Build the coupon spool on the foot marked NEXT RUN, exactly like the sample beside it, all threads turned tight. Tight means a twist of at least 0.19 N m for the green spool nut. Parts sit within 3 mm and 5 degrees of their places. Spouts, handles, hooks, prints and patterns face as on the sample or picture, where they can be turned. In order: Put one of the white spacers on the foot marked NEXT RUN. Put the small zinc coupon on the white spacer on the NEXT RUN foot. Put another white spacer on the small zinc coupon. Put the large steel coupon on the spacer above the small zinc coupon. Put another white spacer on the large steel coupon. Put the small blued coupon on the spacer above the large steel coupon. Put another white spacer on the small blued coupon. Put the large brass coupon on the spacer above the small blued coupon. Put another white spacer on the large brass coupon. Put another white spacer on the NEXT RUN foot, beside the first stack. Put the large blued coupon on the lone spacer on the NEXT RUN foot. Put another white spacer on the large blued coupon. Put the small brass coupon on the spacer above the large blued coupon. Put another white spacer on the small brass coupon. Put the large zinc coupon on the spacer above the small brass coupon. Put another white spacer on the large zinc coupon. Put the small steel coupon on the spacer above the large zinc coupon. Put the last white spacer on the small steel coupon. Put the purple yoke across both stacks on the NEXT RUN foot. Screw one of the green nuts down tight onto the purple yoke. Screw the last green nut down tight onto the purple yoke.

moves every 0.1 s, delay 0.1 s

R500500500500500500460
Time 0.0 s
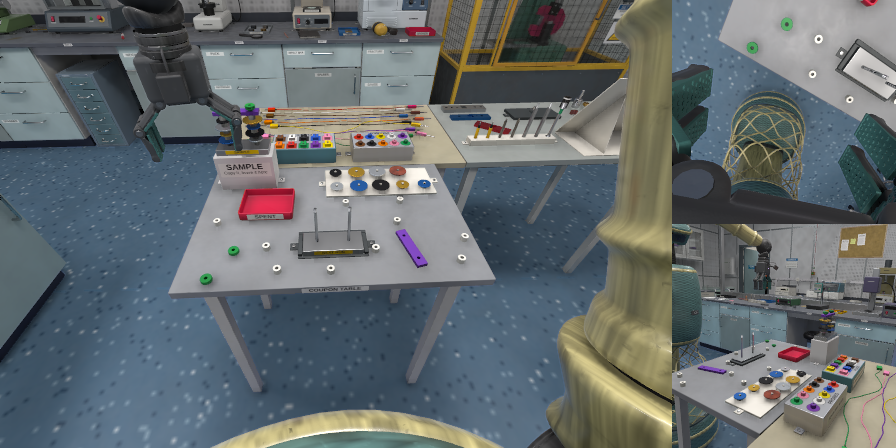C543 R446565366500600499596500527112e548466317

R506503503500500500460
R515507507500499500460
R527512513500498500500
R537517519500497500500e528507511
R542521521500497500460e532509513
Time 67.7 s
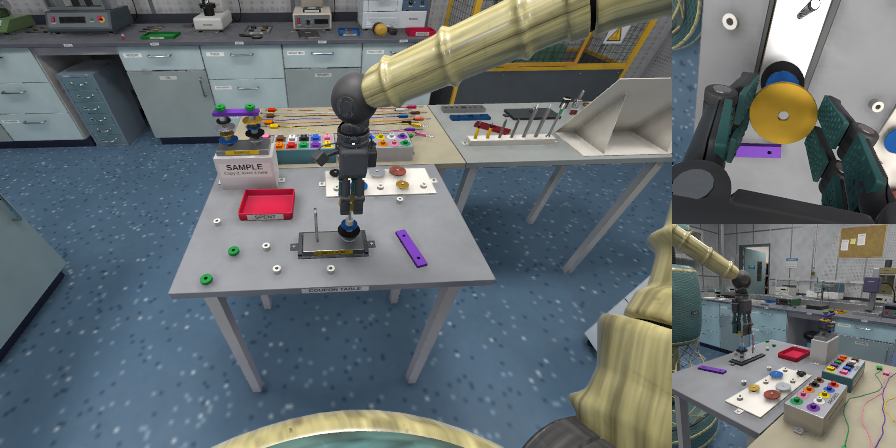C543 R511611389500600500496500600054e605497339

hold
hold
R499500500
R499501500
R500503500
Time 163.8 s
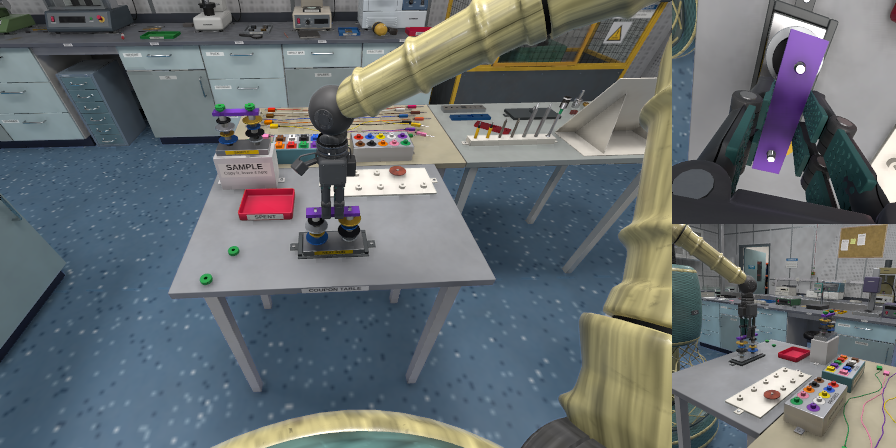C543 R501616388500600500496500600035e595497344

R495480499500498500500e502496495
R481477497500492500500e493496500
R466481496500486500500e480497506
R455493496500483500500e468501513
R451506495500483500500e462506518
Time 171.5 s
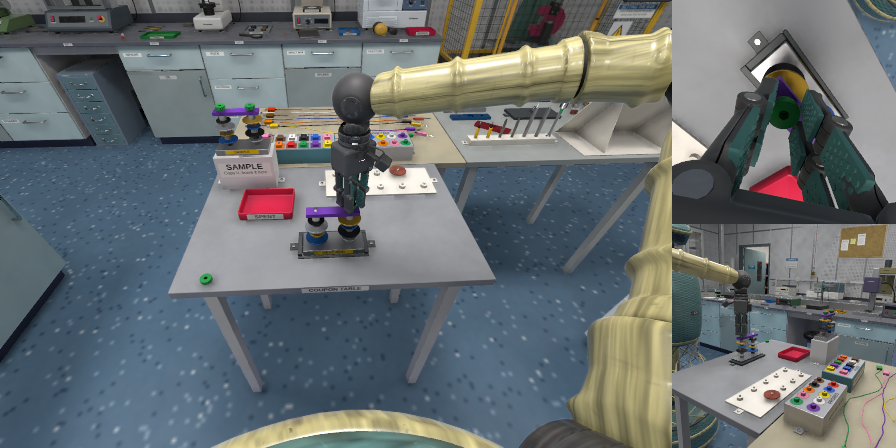C543 R511611389500600500420499439023e622529349

hold
hold
hold
R500499499500522500506
R500500499500544500500e497490497
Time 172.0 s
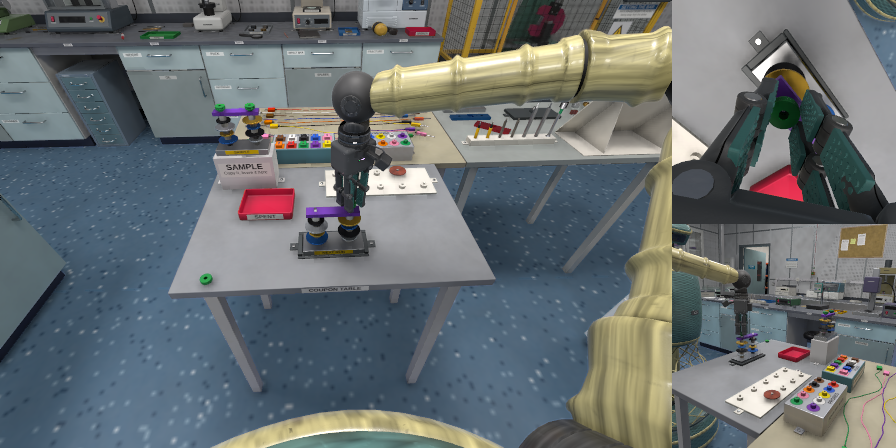C543 R512610389500600500418500443023e622528349

R499500499500552500500
R499500500500553500500e495488497
R500500500500553500500
R500500500500553500500e495487496
R500499500500553500500
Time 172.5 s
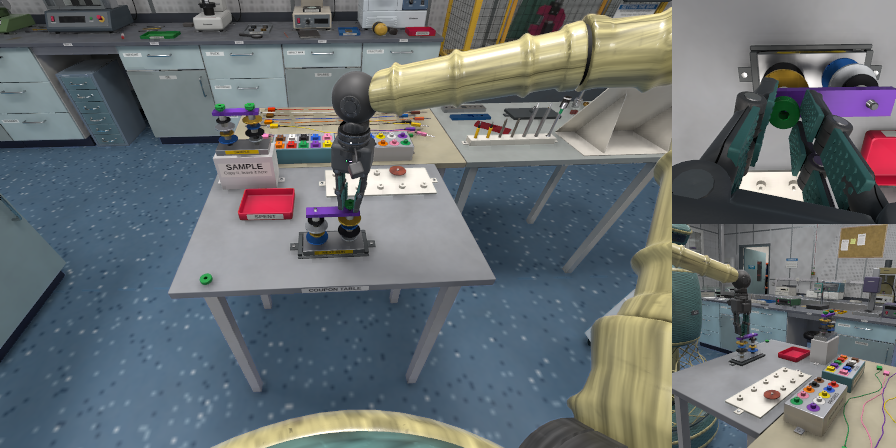C543 R511610389500600500406500535023e620522347

R500500500500553500500e494485496
R500500499500553500500
R500500500500554500500e492484495
R500500500499553500500
R500500499499553500500e490482494
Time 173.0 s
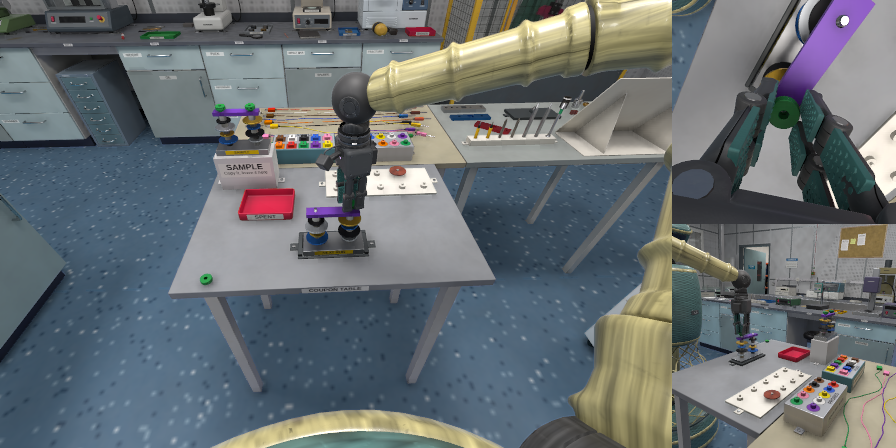C543 R512611389500600500478500598023e617514345

R500499499500553500500
R500499499500553500500e488480493
R500499499500553500500
R500500499500553500500e486480492
R500500499500553500500
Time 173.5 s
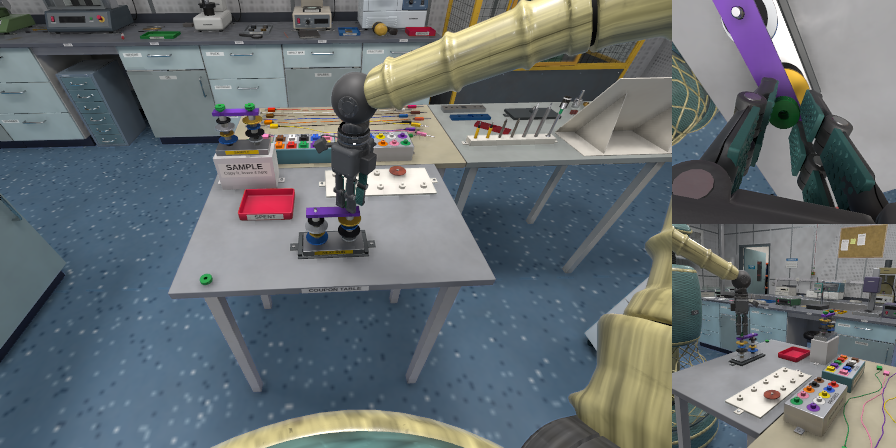C543 R511611389500600500569500572023e610503341

R500500499499553500500e482477491
R500499499499553500500
R500499499500554500500e477475488
R499499499500554500500
R499499499500553501500e473475487
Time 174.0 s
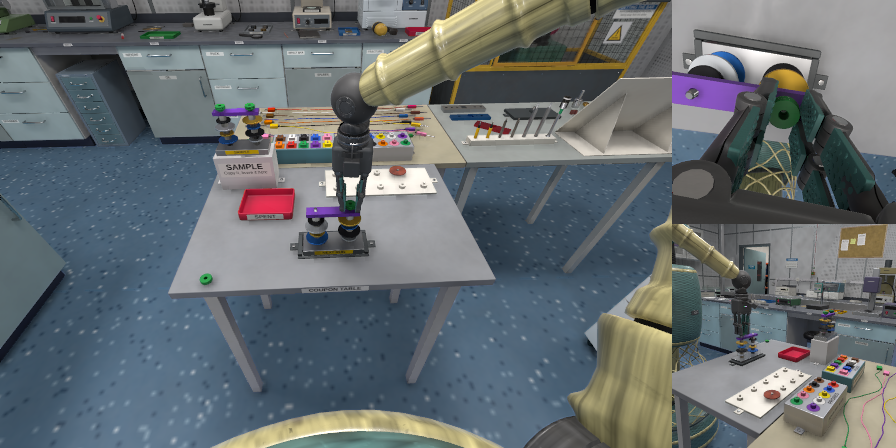C543 R512611389500600500598500481023e600491336

R499499499500553501500
R499499499500553501500e468475485
R499499499500553500500e466476484
R499499499500550500514
R499499499500532500500
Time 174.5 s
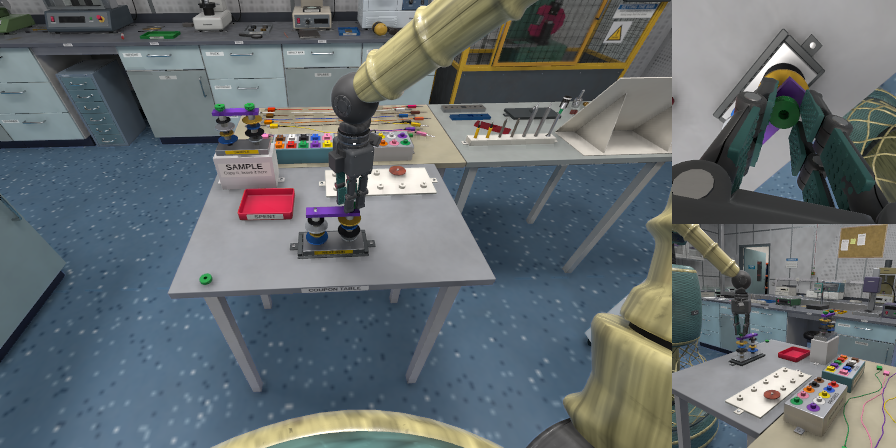C543 R512611389500600500538500407023e583477329

hold
R500500500
R500500500500496500500e505503503
R499500500500477500500e520511508
R499500500500456500500e533520514
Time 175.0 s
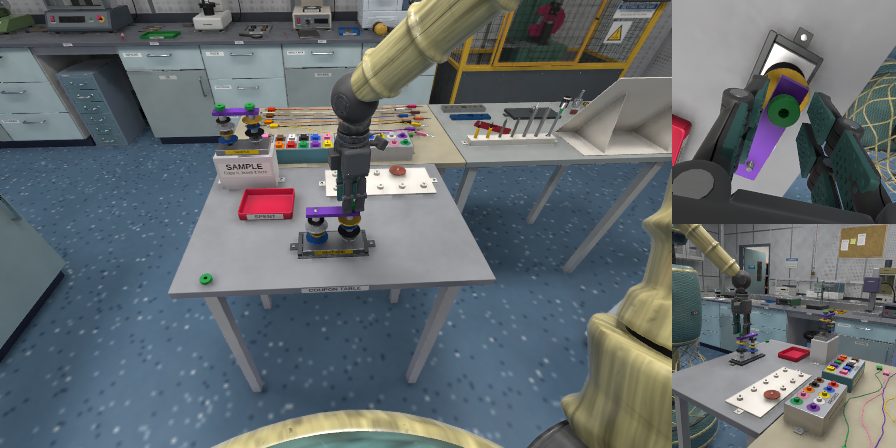C543 R512611389500600500526500404037e577474326

R501500500500446500500e538525516
R501500500501444499500e537527516
R500500500501445499500
R499500499500444500500e531528515
R500500500500444500500e529529514
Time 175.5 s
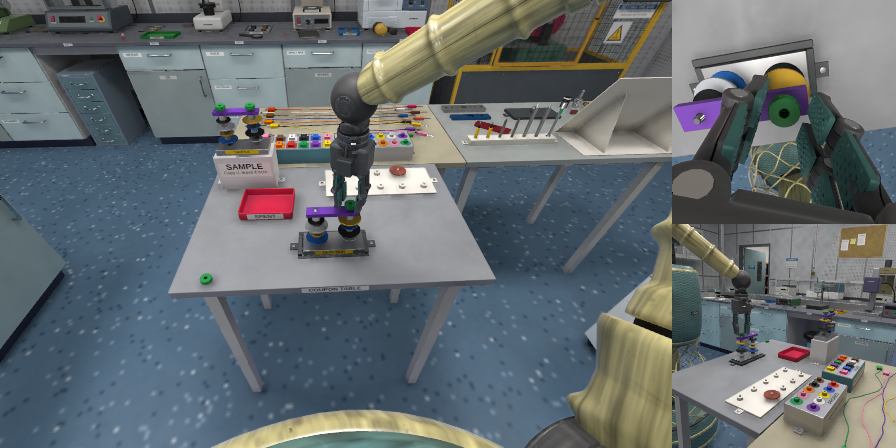C543 R512611389500600500595500470037e595486334

R501500500500444500500
R500500500500445499500e521526511
R499499499500445499500
R499500500500445499500e518525511
R500500500500445500500
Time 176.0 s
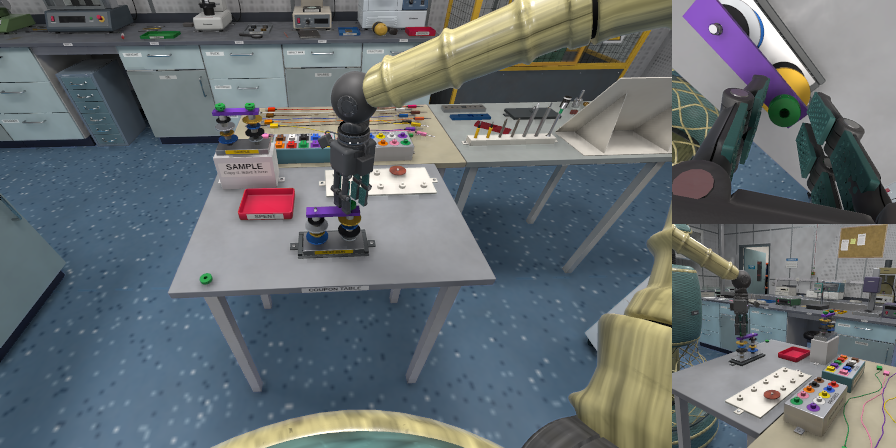C543 R512610389500600500574500567037e608500340

R500501500500445500500e514522508
R499500499500446500500
R499500499500447500500e511519506
R500500500500447500500
R500500500501447499500e509518506
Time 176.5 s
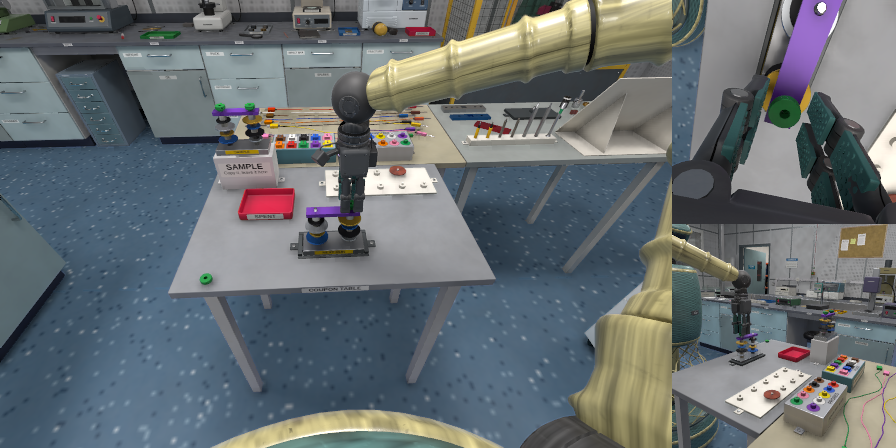C543 R512610389500600500482500598037e615512344

R499499500501447500500
R499500499500446500500e508517506
R500500500500447499500
R500501500500447499500e505515505
R499500500500447500500
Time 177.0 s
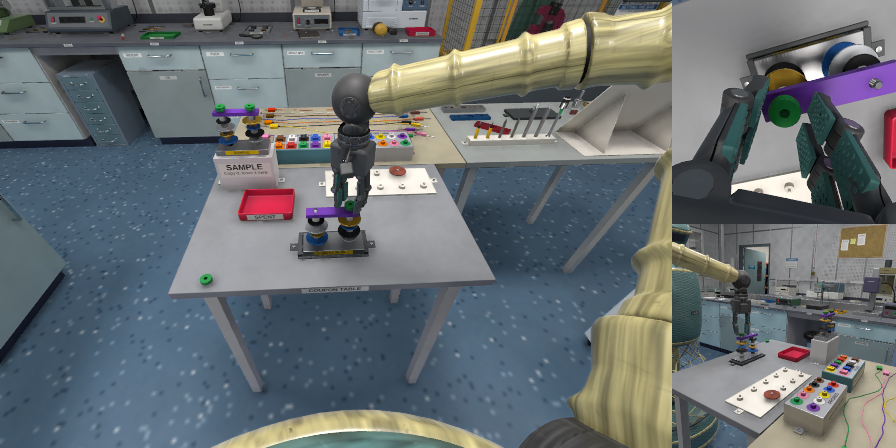C543 R511611389500600500408500539037e619521347

R500500499500447500500e506514503
R500499500500447500500
R500500500500447500500e504513504
R499500500501447500500
R500500499501455500500e503509502
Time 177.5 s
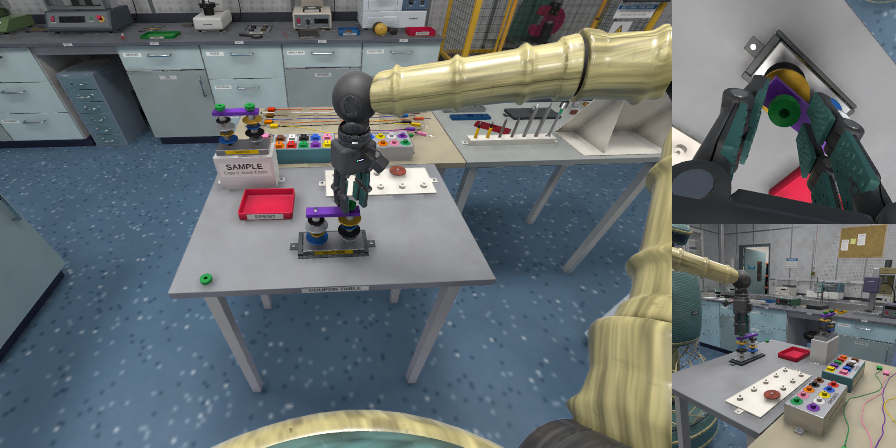C543 R512611389500600500417499444037e622528349

R500499499500476500500
hold
hold
R500501500
R500501501500500500483
